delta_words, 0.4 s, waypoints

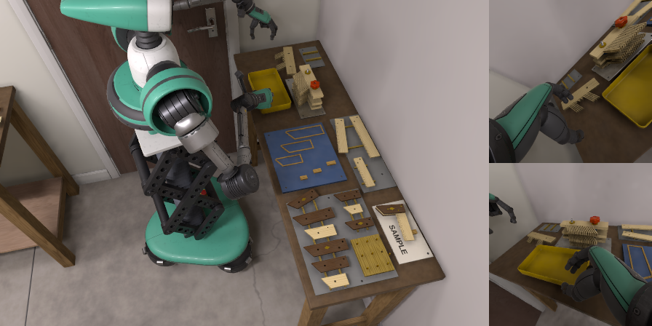R 12 1096 1135, -17 72 67, 97 -1 26, 26, tips 15 26 124, 24 67 125, 7 68 125, -10 40 66, -22 39 59. L 37 1032 1439, -1 100 0, -100 -1 0, 67, tips 15 -6 124, 24 -88 125, 7 -88 125, -10 -40 66, -21 -39 60. Base. Camera 2033, -3 81 59, 100 4 0

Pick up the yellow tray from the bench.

R left 3 down 15 away 5 tipaway 2 cw 1 tipleft 1 open 1t500500500i500500500m500500500r500501500l500500500 L right 0 close 1t500500500i500500500m500500500r500500500l500500500 B500500500
